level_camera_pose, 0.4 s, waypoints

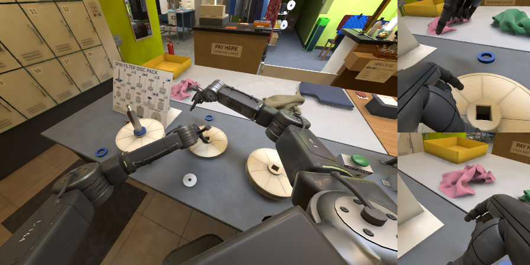R -36 417 609, -58 82 3, 5 0 100, 51, tips 12 -4 105, 12 82 105, 5 37 62, -8 34 55, -18 33 50. L 19 476 433, 53 82 22, 39 0 -92, 47, tips 13 2 105, 13 -79 106, 5 -37 62, -8 -34 55, -18 -33 50. Base. Head -21 46. Camera 540, 0 72 69, 100 0 0
R491604402442582503505500600051t500500500i500500500m500500500r500500500l500500500 L505619358553582522539500408047t500500500i500500500m500500500r500500500l500500500 B500500500 E500500

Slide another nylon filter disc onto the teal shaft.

Rm500500499 L510627361553582522539500408040t500496500i500508500
